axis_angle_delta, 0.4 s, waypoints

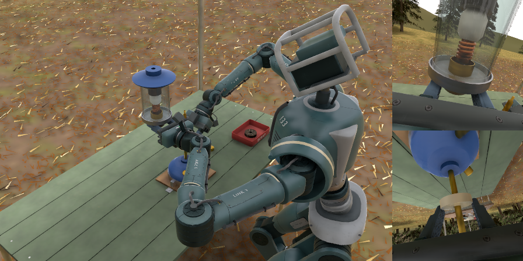R 492 -53 176, 26 72 -64, -94 35 2, 53. L 522 107 362, 91 -42 0, -42 -91 0, 46. Base. Camera 16 1013 1015, 31 -77 -56, -93 -37 0

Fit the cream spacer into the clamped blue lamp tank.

right position: 0.0 -0.1 -5.2; rotation: -0.03 -0.92 -0.39 0.1; gripper: 4.3
left position: 0.0 0.0 0.2; rotation: -0.35 -0.94 -0.04 0.3; gripper: 3.6
base: 0.0 0.0 0.0
